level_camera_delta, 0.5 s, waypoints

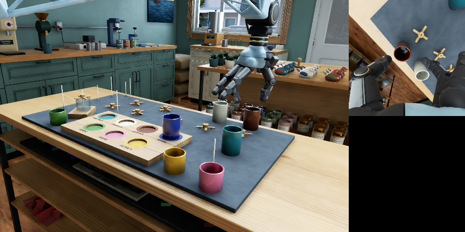R 276 232 912, -2 100 -1, -96 -2 -28, 79, tips 0 -52 176, 30 125 157, 0 50 178, -30 125 157. Camera 365, 1 32 95, 100 -3 0

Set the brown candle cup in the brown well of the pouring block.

R513512507500499498501t500500500i500500500m500500500r500500500
